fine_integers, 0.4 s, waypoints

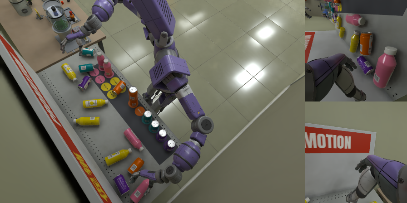R 540 -115 307, 34 54 -77, 93 -11 34, 77, tips 15 1 125, 21 93 125, 4 93 126, -12 93 122. L 283 693 134, 62 55 -56, -52 82 23, 76, tips 15 -1 124, 21 -92 125, 4 -92 125, -12 -93 122. Base. Camera 290 693 1214, -15 -40 -90, -97 22 7
54047,-11480,30716,-20049,-19874,-9943,7727,1498,69,12468,2136,9299,12540,396,9291,12558,-1249,9322,12169,28303,69273,13425,-4859,21650,5726,7619,1504,-91,12423,2079,-9192,12528,363,-9228,12525,-1228,-9299,12157,0,0,0

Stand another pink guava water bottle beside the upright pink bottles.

54089,-11465,30635,-20053,-19875,-9928,7728,1504,78,12470,2133,9316,12538,399,9308,12559,-1243,9294,12159,27493,70624,6553,-5647,21779,6107,7614,1508,-118,12425,2081,-9175,12530,362,-9212,12523,-1225,-9316,12157,6,3,0
